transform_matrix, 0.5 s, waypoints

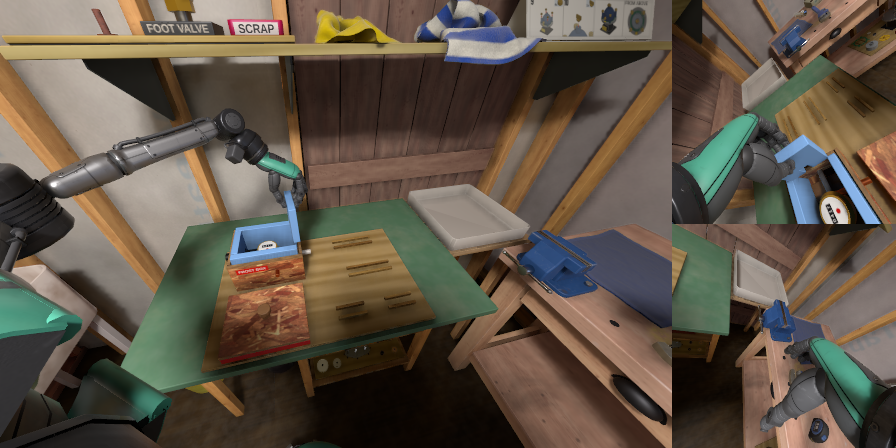R 397 -416 275, 0 0 -100, 100 0 0, 96, tips 15 -12 123, 21 106 124, 4 106 125, -13 107 122, -28 104 102. L 514 331 251, -1 1 -100, -57 82 1, 14, tips 15 -33 124, 21 -62 125, 4 -62 125, -12 -61 122, -27 -61 110. Base. Camera 91 32 573, 73 29 -62, 36 -93 -1
right matrix: 0.000 1.000 -0.001 0.397 1.000 0.000 0.001 -0.416 0.001 -0.001 -1.000 0.275; gripper: 0.096; thumb: 0.015 -0.012 0.123; index: 0.021 0.106 0.124; middle: 0.004 0.106 0.125; ring: -0.013 0.107 0.122; little: -0.028 0.104 0.102
left matrix: -0.819 -0.573 -0.011 0.514 -0.573 0.819 0.008 0.331 0.005 0.013 -1.000 0.251; gripper: 0.014; thumb: 0.015 -0.033 0.124; index: 0.021 -0.062 0.125; middle: 0.004 -0.062 0.125; ring: -0.012 -0.061 0.122; little: -0.027 -0.061 0.110
base: 0.000 0.000 0.000

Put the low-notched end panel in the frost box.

right matrix: -0.001 1.000 -0.001 0.397 1.000 0.001 0.001 -0.417 0.001 -0.001 -1.000 0.275
left matrix: -0.846 -0.533 -0.013 0.514 -0.533 0.846 0.014 0.344 0.004 0.019 -1.000 0.250; gripper: 0.000; thumb: 0.013 -0.048 0.119; index: 0.021 -0.053 0.122; middle: 0.004 -0.057 0.123; ring: -0.012 -0.057 0.121
